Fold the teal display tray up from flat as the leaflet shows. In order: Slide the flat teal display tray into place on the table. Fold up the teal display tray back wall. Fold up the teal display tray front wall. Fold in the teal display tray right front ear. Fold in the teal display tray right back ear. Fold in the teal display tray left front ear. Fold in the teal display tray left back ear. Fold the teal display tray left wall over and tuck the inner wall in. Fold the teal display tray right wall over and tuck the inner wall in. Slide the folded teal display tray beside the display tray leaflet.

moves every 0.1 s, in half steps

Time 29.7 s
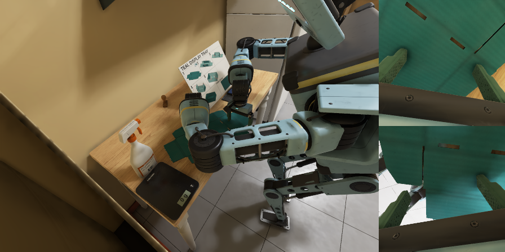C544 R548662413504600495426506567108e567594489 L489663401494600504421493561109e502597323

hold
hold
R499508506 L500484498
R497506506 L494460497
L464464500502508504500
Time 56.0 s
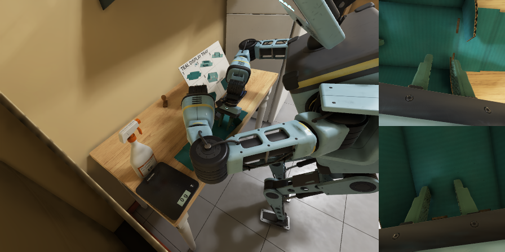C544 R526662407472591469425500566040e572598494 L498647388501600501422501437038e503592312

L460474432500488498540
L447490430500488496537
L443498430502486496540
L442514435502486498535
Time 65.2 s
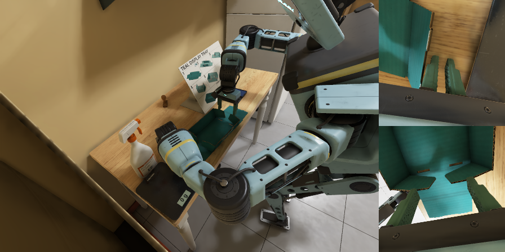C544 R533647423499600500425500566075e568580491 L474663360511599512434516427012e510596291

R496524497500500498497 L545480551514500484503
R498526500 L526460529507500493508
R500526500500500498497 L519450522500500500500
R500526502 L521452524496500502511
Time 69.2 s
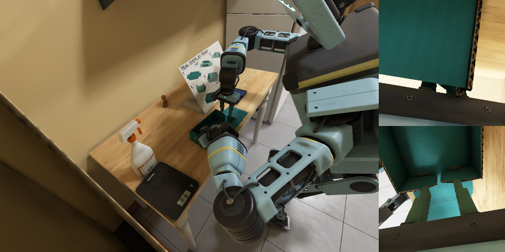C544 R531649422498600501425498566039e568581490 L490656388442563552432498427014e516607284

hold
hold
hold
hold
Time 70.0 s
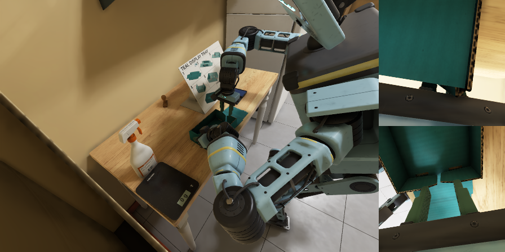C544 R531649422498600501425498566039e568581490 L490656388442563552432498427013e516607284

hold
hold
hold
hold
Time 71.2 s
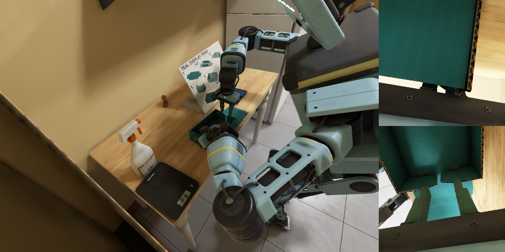C544 R532649422498600501425498567039e568581490 L490656388442563552432498427012e516607284

hold
L495516505
L492528503
L492536503
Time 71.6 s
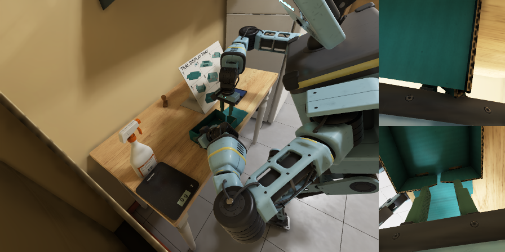C544 R532649422498600501425498566039e568581490 L490656388441562552432497427012e516607284

L494544501498496502500
L494548501496498502500
L494550501498498502514
L492546503500498504506
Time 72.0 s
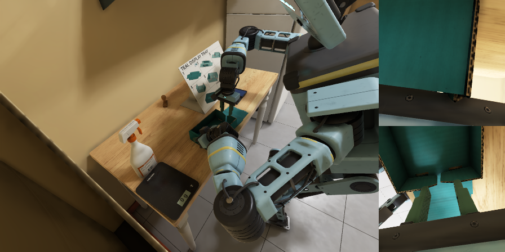C544 R532649423498600501425498566039e568581490 L490657388441563551432496427014e516608285

L492542503500498504508
L490534503
L490530503505496505507
L494530501498496496500
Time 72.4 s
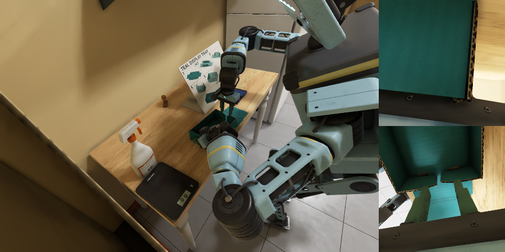C544 R532649423498600501425498566039e568581490 L490658388442565549432495427026e516607286

L500532498488496487500
L498526498491496493500
hold
hold
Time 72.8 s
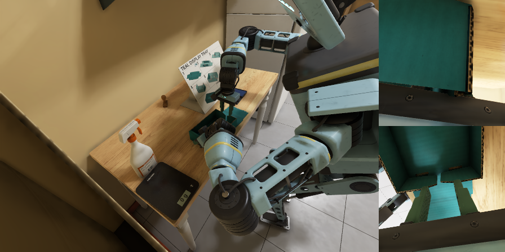C544 R532649423498600501425498566039e568581490 L491660387448573543432495427026e514606288

L496512500496498498490
L498506496491498495474
L496502497494498497500
L496502499496498499500
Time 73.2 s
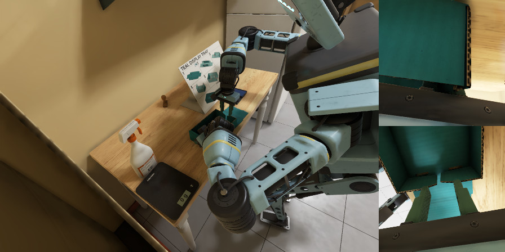C544 R532649423498600501425498566039e568581490 L491660386451577540432495427011e513605288

hold
hold
L492512501501496508495
L490518503506496513495e502514504
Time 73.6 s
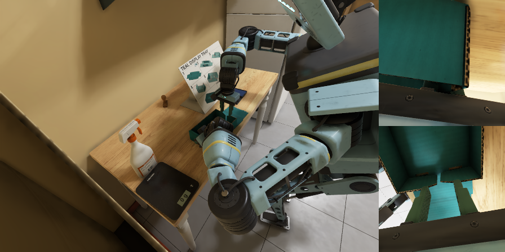C544 R531649422498600501425498566039e568581490 L491660386451576542431496428010e514605288

L489520505508494517495
L487526506508494519500
L487528506511496521500
L489530505512496519515
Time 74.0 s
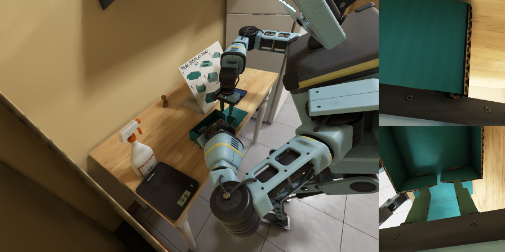C544 R531649422498600501425498566039e568581490 L490660387447572546431495428010e514606287

L489532505510494515505
L491534505507496511497
L493534505505496507500
L494534503502496504510
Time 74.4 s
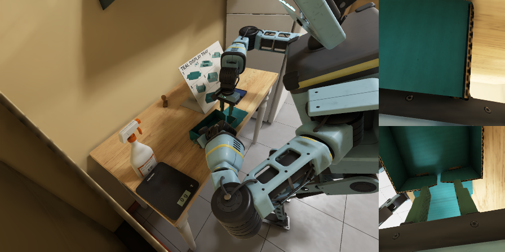C544 R532649422498600501425498566039e568581490 L490659387445570547432495427021e515606286

L496528502498496498500
L500524502495496495500
L498520502498496498500
L497516504
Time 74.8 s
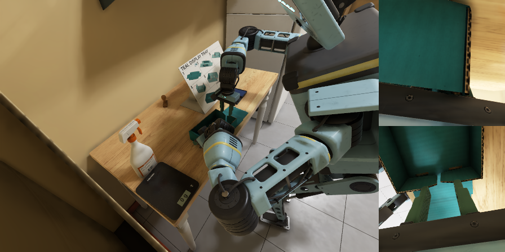C544 R532649422498600501425498566039e568581490 L491660386450575543432495427026e514605288

L497514504503496506500
hold
hold
R502490498497492494503 L499516506506498499490
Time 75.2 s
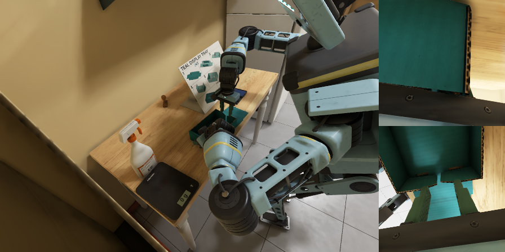C544 R531649422498600501425498566039e568581490 L490660386449574543432495427026e514606288

R502466498497478494521 L499516506510496497481
R500468498498444498500 L497518504508496499500
R498486500498412498520e500492498 L497520504
R498500500500396498500e500496500 L497520504502498502500
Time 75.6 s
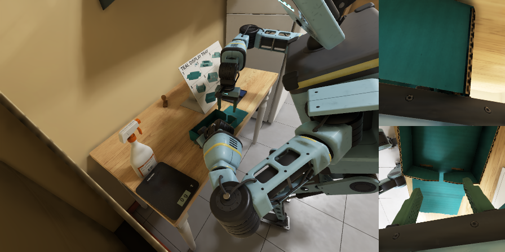C544 R532644422500600500409500541067e568579490 L491660387451574545432500426018e514606287

R498502500500394500516 L497520504
R498502502498394500500
R503502508498398498513
R526500535500422500500
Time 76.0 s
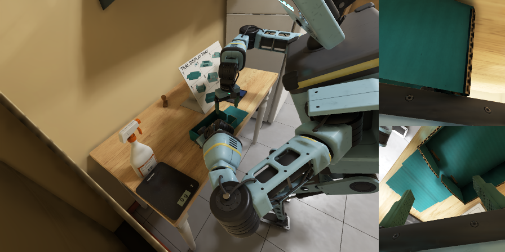C544 R532644422500600500407500464097e568580491 L491660387451574545432500426010e514606287

R552500562500448500504
R550508562498466502500e554498562
R536516544496476502503
R528518535496482502500
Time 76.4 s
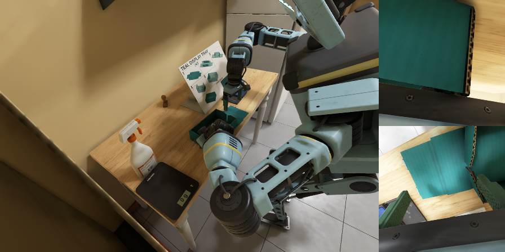C544 R542645434499600499428498431109e579580503 L491660387451574545432500426010e514606287

R526518531498484502500
R515512520498490500500
hold
R498502500
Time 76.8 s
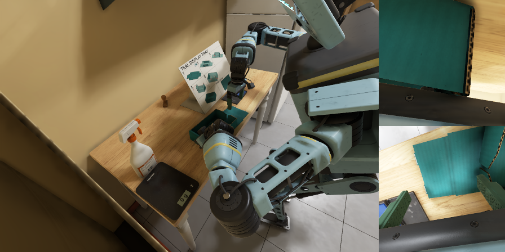C544 R546647438498600497434496425109e584582508 L491660387451574545432500426010e514606287

hold
hold
hold
R498502502
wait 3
R498548496500504500500
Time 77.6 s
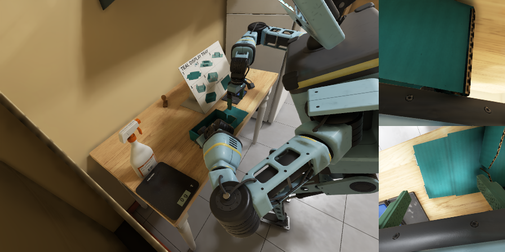C544 R546647438498600497434496425109e584582508 L491660387451574545432500426010e514606287

R495590495500508500500
R497584494e489542489
R498552498500502500495
R496534498
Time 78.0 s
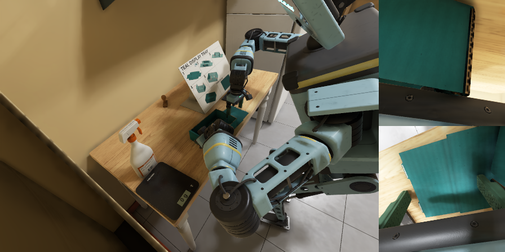C544 R546662437498600498431497428109e582590506 L491660387451574545432500426010e514606287

R496528499500500500494
R493528495498500500494
R491528495498500500500
hold
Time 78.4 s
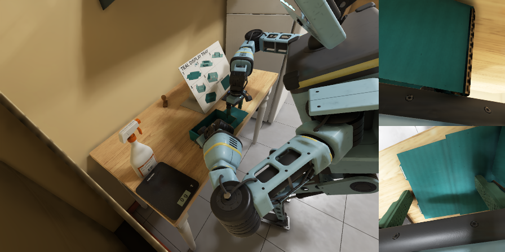C544 R546663437498600498431497428102e581591505 L491660387451574545432500426010e514605287

R493528495498500500494
hold
R494528497498500500494
hold
